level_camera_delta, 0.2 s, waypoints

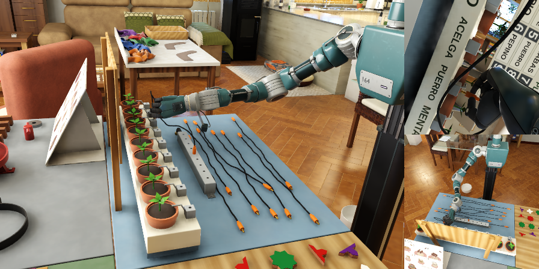R -166 485 1222, -80 27 54, -56 -3 -83, 0, tips 16 36 105, 19 56 108, 7 46 62, -10 44 55, -22 42 51. Base. Camera 1414, 2 42 91, 100 -5 0

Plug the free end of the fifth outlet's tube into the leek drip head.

R500499500500499500501t501508496i502491495m500500500r500500500l500500500 B500500499
